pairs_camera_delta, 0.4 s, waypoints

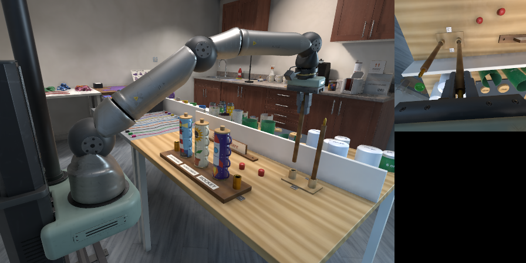R 386 -78 799, 13 90 41, -59 -26 76, 15. Base. Camera 455, 1 -95 -31

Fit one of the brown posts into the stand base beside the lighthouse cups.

position x=-77 y=-45 z=+46 rotation rx=+0.0 ry=-0.1 rz=+0.0 grip=-15 | base forward=+0 left=+0 turn_left=+0.0
